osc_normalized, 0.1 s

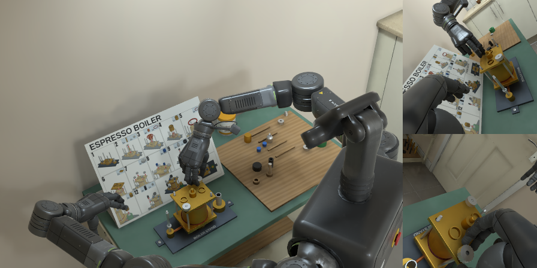R 509 -114 155, -1 3 -100, -5 100 3, 26, tips 15 26 124, 24 67 125, 6 67 125, -10 40 66, -21 39 60. L 596 193 208, -4 -28 -96, 10 95 -28, 96, tips 15 12 123, 21 -106 124, 4 -106 125, -13 -107 122, -28 -104 102. Base. Camera -147 727 1281, 45 -60 -66, -83 -56 -6

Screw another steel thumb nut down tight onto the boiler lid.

[-0.002, 0.004, -0.003, -0.003, 0.014, 0.333, 0.46, 0.000, 0.000, 0.000, 0.000, 0.000, 0.000, 0.000, 0.000, 0.000, 0.000, 0.000, 0.000, 0.000, 0.000, 0.000, 0.002, 0.000, -0.001, 0.000, 0.000, 0.000, -1.00, 0.000, 0.000, 0.000, 0.000, 0.000, 0.000, 0.000, 0.000, 0.000, 0.000, 0.000, 0.000, 0.000, 0.000, 0.000, 0.000, 0.000, 0.000]
